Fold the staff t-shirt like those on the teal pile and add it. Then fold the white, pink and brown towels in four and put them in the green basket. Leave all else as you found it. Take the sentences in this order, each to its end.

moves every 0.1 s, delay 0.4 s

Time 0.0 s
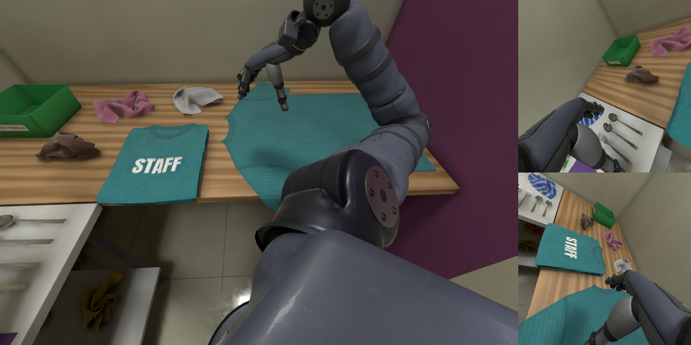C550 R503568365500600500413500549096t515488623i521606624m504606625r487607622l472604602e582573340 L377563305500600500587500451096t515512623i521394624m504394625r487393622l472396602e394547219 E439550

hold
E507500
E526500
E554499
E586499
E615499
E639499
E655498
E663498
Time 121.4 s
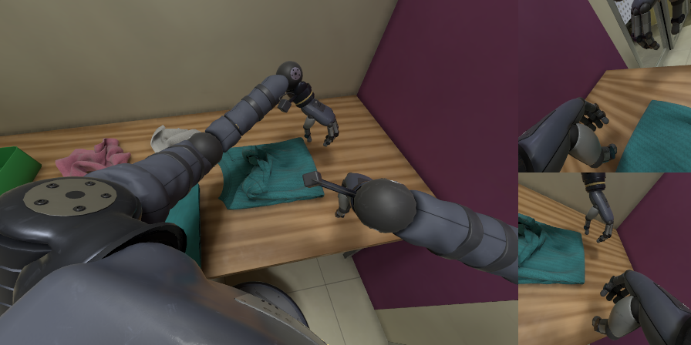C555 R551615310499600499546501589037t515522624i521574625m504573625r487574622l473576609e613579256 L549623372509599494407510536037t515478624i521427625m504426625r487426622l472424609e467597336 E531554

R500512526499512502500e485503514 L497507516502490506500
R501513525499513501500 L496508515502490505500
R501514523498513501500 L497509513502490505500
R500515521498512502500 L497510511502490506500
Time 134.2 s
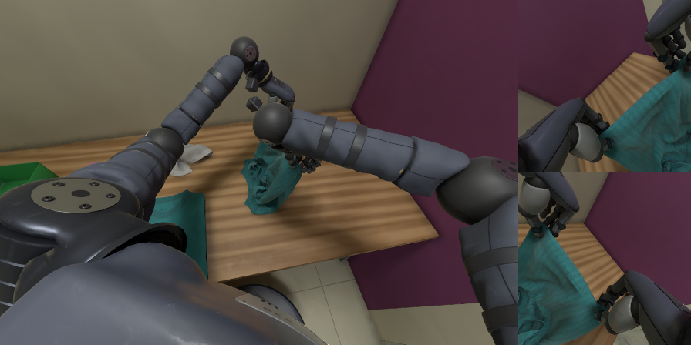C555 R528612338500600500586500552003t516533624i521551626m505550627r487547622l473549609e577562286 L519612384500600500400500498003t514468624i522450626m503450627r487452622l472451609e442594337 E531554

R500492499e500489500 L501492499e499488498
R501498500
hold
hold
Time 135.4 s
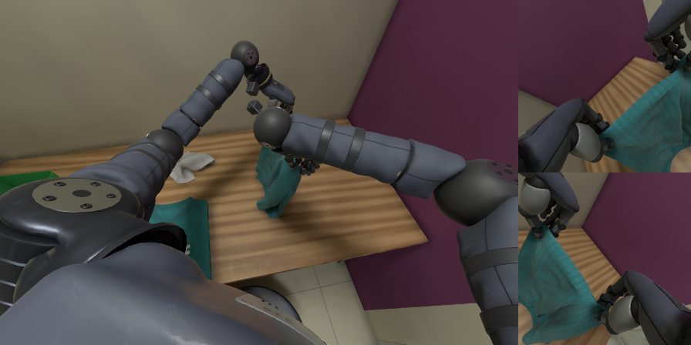C555 R528614338500600500585500552003t516533624i521551626m505550627r487547622l473549609e576563286 L518614384501600500400501498003t514468624i522450626m503450627r487452622l472451609e442596336 E531554

R490482501502496495500 L485483500501497494500
R491482502502496494500 L484482500501496494500
R492481502502496494500e488478504 L484481500502495494500
R493481503502495493500e490472502 L485480500502495494500
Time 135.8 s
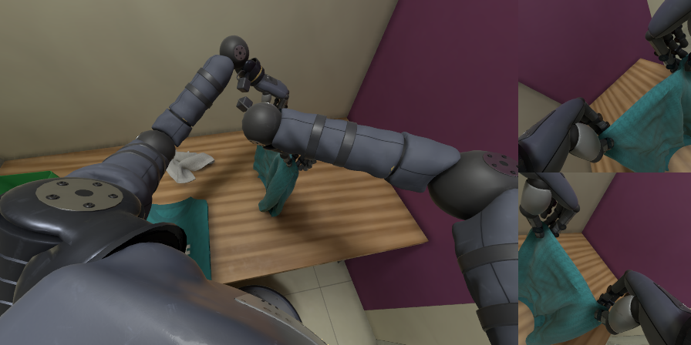C555 R524608338507600502583493555003t516533624i521551626m505550627r487547622l473549609e572560288 L513608384507600502400507494003t514468624i522450626m503450627r487452622l472451609e436596335 E531554

R495480504502495493500e490472501 L487480501502495493500
R498481505502494493500 L489481501502494493500
R500482505502492494500 L491482501502492494500
R503482506503490495500 L493483501503490495500
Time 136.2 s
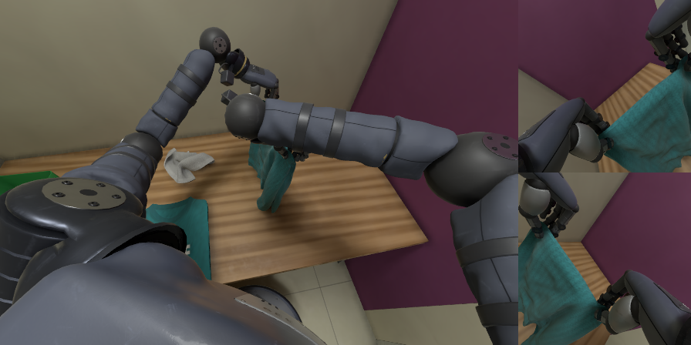C555 R521600340516599506578484560003t516533624i521551626m505550627r487547622l473549609e567551289 L507600385515599505402516487003t514468624i522450626m503450627r487451622l472451609e428595333 E531554

R506483507503490495500 L494484501503490495500
R507485508503491495500 L494485501503491495500
R508487508503491496500 L494487501502491496500
R509488508502492496500e512496497 L496489501502492496500
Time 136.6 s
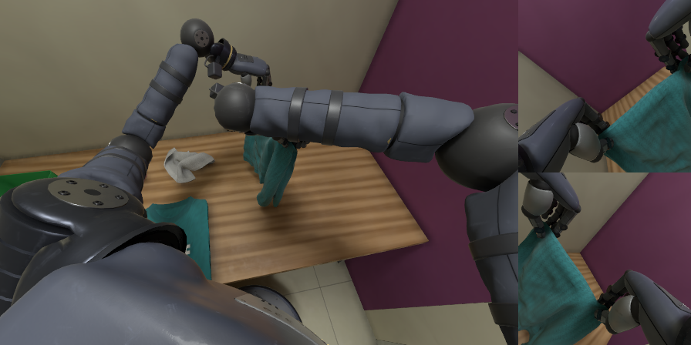C555 R521591342524597511569475568002t517533624i521552626m505550627r487547622l473549609e566543289 L503591386524597511406526477003t514467624i522450626m503450627r487451622l472451609e423595330 E531554

R510489508502493496500 L497489501502493496500
R509492507502494497500 L499491501502494497500
R509494506502495498500 L499493501501495498500
R506496503501497499500 L499496500501496498500
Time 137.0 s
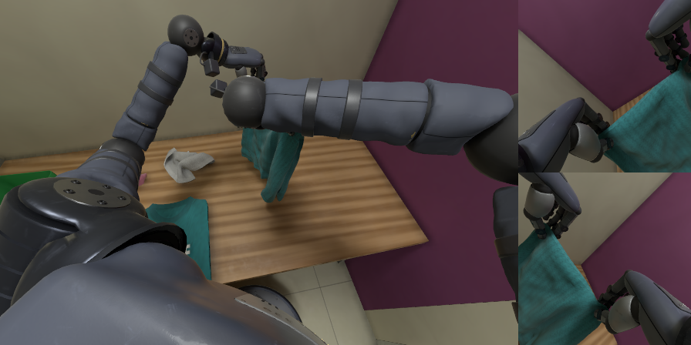C555 R524585346528594518557468575002t517534624i521552626m505550627r487547622l473549609e571539287 L501585387528594518412533466003t513467624i522450626m503449628r487451622l472451609e420596328 E531554

R502498501501498499500
Rt503539480
R500500499500500500500
hold
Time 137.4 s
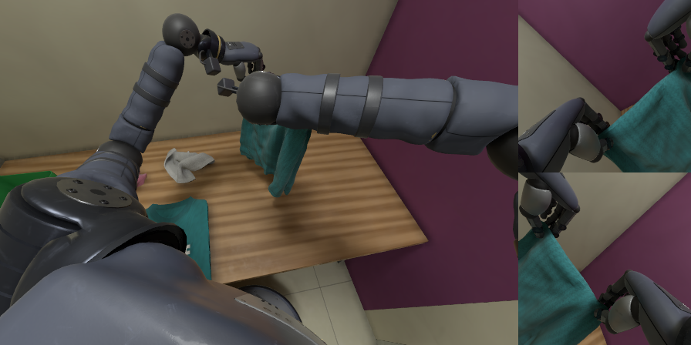C555 R528583349530593522551465579002t517534624i521552626m505551627r487547622l473549609e574538286 L500582387530593522416537460003t513467624i522450626m503449628r487451622l472451609e419596327 E531554

hold
hold
hold
hold
